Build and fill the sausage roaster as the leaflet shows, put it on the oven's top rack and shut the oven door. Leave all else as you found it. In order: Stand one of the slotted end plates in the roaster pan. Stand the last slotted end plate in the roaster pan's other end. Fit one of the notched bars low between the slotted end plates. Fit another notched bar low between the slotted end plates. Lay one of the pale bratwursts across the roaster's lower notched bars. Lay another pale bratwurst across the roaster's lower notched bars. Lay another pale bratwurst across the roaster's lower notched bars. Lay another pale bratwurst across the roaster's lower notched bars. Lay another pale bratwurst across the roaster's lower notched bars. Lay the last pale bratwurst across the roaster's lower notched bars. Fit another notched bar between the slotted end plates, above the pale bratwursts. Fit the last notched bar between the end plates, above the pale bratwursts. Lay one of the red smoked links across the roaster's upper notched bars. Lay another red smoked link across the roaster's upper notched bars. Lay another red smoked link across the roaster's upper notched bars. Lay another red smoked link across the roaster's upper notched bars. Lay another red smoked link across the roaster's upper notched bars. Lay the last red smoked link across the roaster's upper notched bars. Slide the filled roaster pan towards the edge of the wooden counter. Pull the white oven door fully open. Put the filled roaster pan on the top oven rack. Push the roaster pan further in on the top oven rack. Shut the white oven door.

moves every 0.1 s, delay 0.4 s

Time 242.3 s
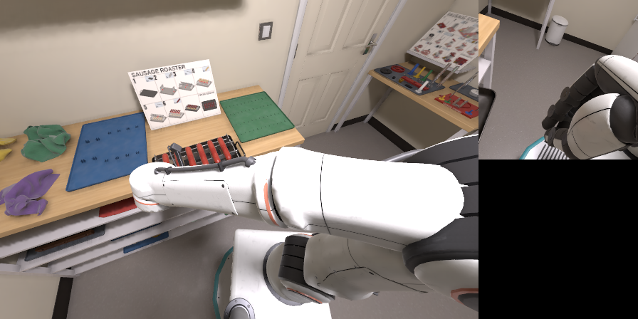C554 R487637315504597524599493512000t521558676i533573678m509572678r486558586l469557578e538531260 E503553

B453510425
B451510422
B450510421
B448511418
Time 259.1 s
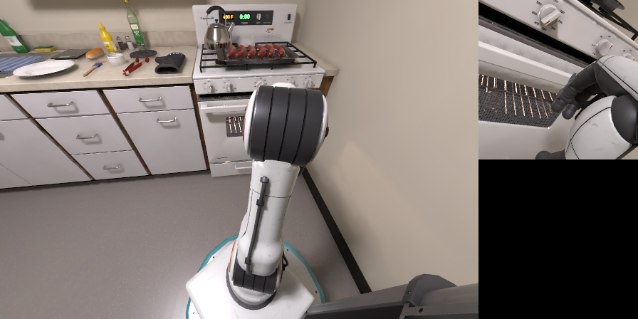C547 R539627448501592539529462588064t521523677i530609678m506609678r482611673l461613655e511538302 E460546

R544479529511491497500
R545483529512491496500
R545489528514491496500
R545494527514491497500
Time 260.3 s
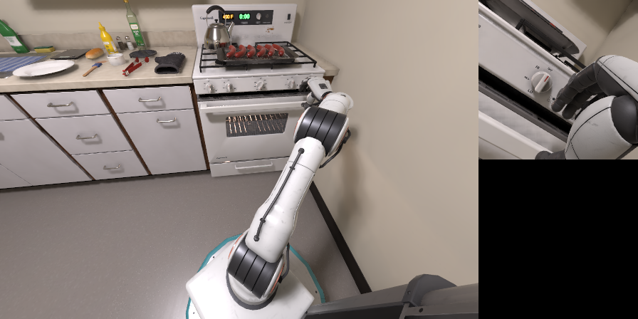C547 R586611481492571570492429570064t521523677i530609678m506609678r482611673l461613655e542562331 E460546

R500499499
hold
hold
R499498498
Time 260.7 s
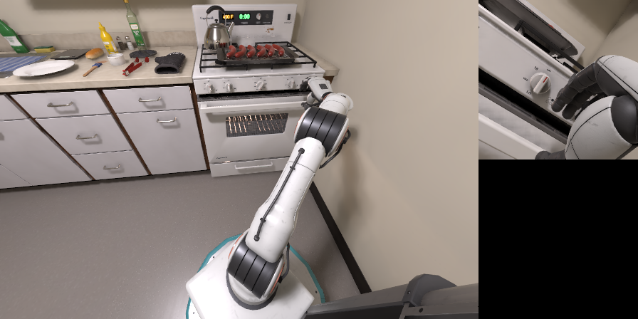C547 R586611481492570571492428569064t521523677i530609678m506609678r482611673l461613655e542563331 E460546

hold
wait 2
R499512505
R498524510
R497530512
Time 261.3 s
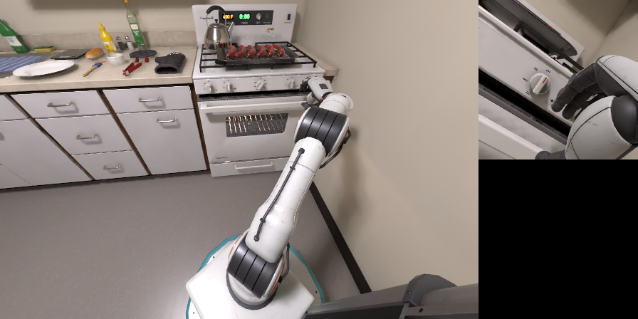C547 R586610481492570571492428569064t521523677i530609678m506609678r482611673l461613655e542562331 E460546

R497528511
R497526510
R498522510
R499518508
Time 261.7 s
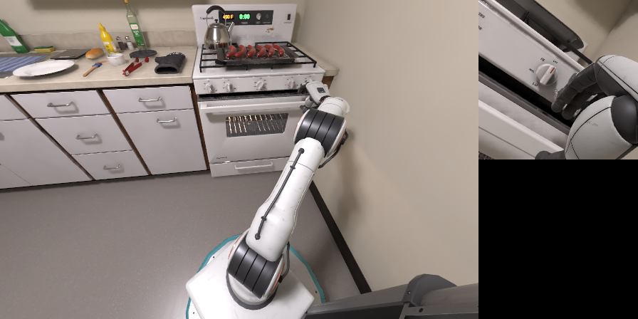C547 R585621485492570571492429570064t521523677i530609678m506609678r482611673l461613655e543567335 E460546

R499517507
R499515507
R498514506
R499509503
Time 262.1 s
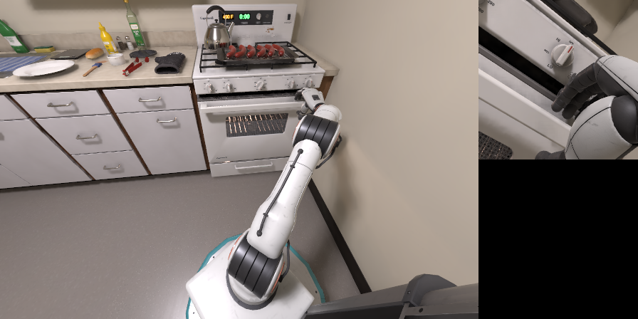C547 R585630489492570571492429570064t522523677i530609678m506609678r482611673l461613655e545573339 E460546

hold
hold
R500500490
R502501482
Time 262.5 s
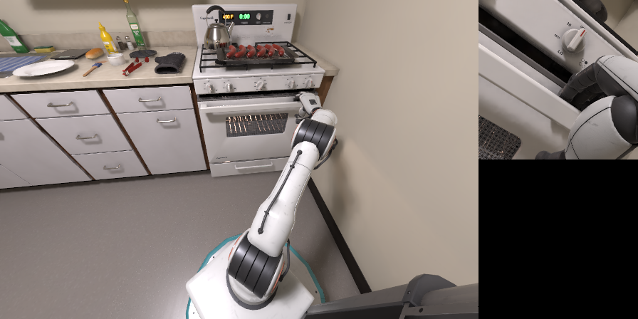C547 R584636492492570571492428569064t522523677i530609678m506609678r482611673l461613655e545578342 E460546

R503501478500500500500
R504505476l500493501
R505508472i500492500r500494499l500492501
R505509467i500489500r500493499l500490501
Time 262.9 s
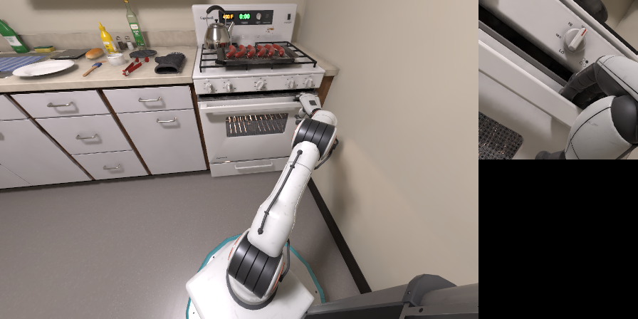C547 R585635488492570571491428569067t521523677i530614678m506609678r482612673l461620654e545575340 E460546

R506511462i500487499r500491499l500489501
R507514458i500486499r501490498l500489501
R507517456502501502500i500485499m499496499r501490498l500488501
R507519456503501502500i500485499r501490498
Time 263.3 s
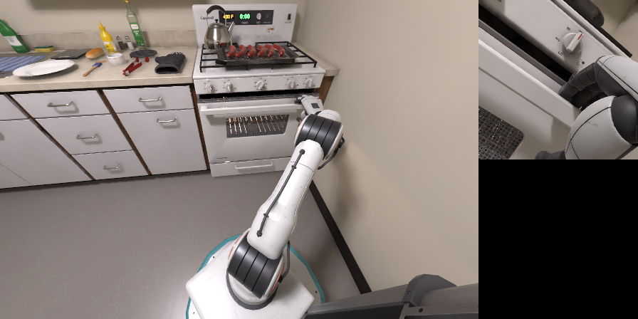C547 R586637479492570571490429570070t522523677i530618678m506612679r482616674l460620654e545570336 E460546

R507521457503500503500i500485499l500488501
R506523458503500503500m500496499r500491498l500489501
R506524460503501503500i500487498r500491498
R506526460502501504500l500490501
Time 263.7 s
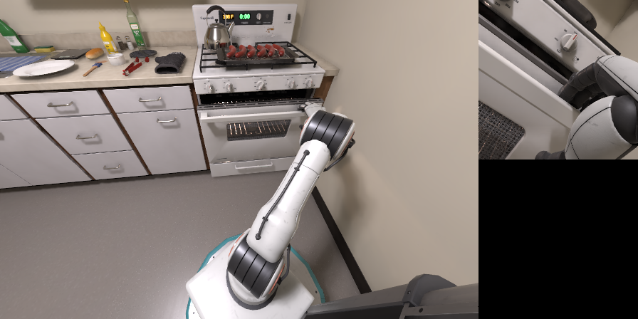C547 R588641464493568573490427567067t522523677i530613678m505611678r482613673l461615654e546564329 E460546

R506527462502500504500i499489498l500492501
R505528463502500504500m501498499
R505530464502500504500i499491499m501499499
R505531465502500504500i499491499l499494501
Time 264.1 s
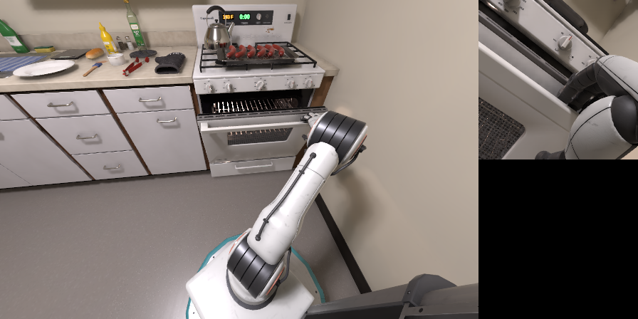C547 R590648448493564577490423563064t522523677i531608678m505609678r482610672l461611655e550562325 E460546

R504532467502499505500l499495501
R504532468502499505500i499492499l499496501
R504529470501499504500i499493499m500499500l498497500
R503521473501499504500l498497500
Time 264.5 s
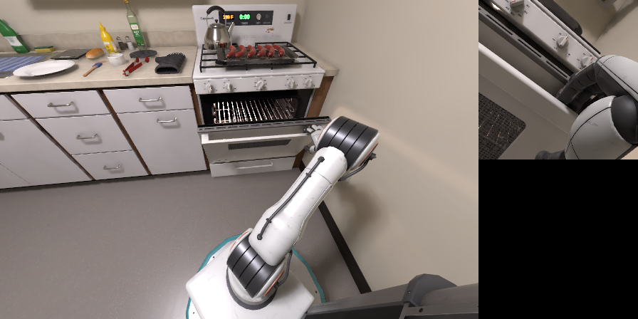C547 R592658434493559580490419558063t522523677i530608678m506609677r482609672l462610655e556565322 E460546

R503502477i499495500m500501501r500496500l499498500
R502482477498500502500i500496500r500497500l499500500
R503467472494500501500i500498500r500498500l500503500
R503461470491500500500i500499499r500502500l501505499
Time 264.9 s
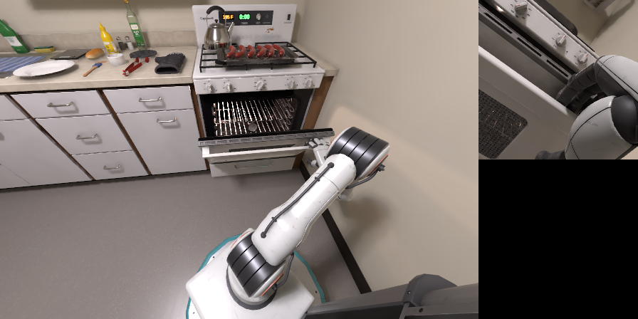C547 R593668422491555583492417555062t522523677i529605678m506608677r482607672l461609656e563571320 E460546

R502454483487500499500i500505500r500505501
R500450498484499498500i501506501r500505501
R498454507485499498500i501505501
R498462510488500498500
